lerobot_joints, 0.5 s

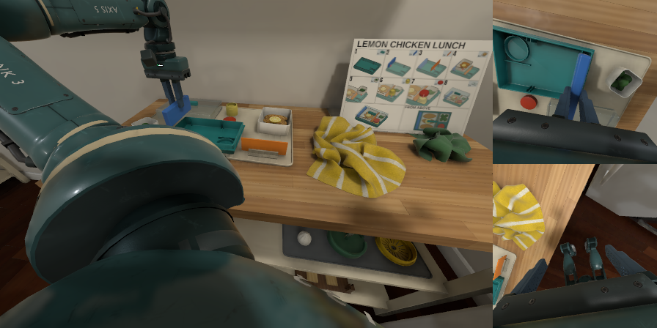R joints 141 9 -110 73 -40 98 -122, 416 -18 248, 0 0 -100, 0 -100 0, 110. L joints 45 137 -52 97 -59 89 17, 158 616 121, -1 1 -100, -72 69 1, 17. Torso joints 266. Base. Head 58 42. Camera 74 71 321, 39 63 -67, 85 -53 0
{"right_j1.pos": 141.2, "right_j2.pos": 9.4, "right_j3.pos": -109.6, "right_j4.pos": 72.7, "right_j5.pos": -39.8, "right_j6.pos": 98.2, "right_j7.pos": -122.0, "right_grip.pos": 100, "left_j1.pos": 44.9, "left_j2.pos": 136.8, "left_j3.pos": -52.2, "left_j4.pos": 96.8, "left_j5.pos": -59.3, "left_j6.pos": 89.5, "left_j7.pos": 16.7, "left_grip.pos": 16, "t1.pos": 266.2, "forward.pos": 0.0, "left.pos": 0.0, "turn_left.pos": 0.0, "pan.pos": 58.0, "tilt.pos": 41.9}

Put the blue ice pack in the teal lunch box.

{"right_j1.pos": 141.1, "right_j2.pos": 9.5, "right_j3.pos": -109.6, "right_j4.pos": 73.0, "right_j5.pos": -39.8, "right_j6.pos": 98.0, "right_j7.pos": -121.9, "right_grip.pos": 100, "left_j1.pos": 49.2, "left_j2.pos": 136.2, "left_j3.pos": -55.9, "left_j4.pos": 98.7, "left_j5.pos": -62.3, "left_j6.pos": 89.1, "left_j7.pos": 17.8, "left_grip.pos": 8, "t1.pos": 267.1, "forward.pos": 0.0, "left.pos": 0.0, "turn_left.pos": 0.0, "pan.pos": 58.0, "tilt.pos": 41.9}
